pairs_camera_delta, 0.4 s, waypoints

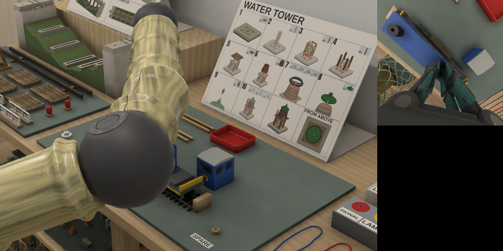R -59 18 1281, 1 89 46, 94 14 -30, 14. Camera 734, -1 -89 -46

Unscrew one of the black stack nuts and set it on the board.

position x=+0 y=-4 z=-2 rotation rx=-0.1 ry=-1.9 rz=-1.1 grip=-14
